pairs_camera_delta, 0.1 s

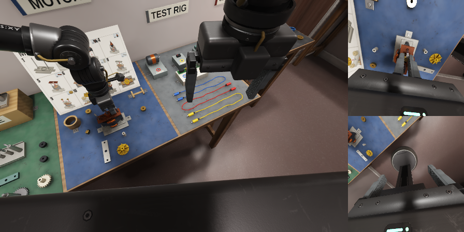R 90 -44 283, 0 53 85, 100 -6 4, 110. L -260 -26 623, 0 53 85, 47 75 -47, 11. Base. Camera 622, 0 -53 -85

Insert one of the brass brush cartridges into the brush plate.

R: position x=+0 y=+0 z=+0 | L: position x=+0 y=+3 z=+5 grip=-3 | base forward=+0 left=+0 turn_left=+0.0
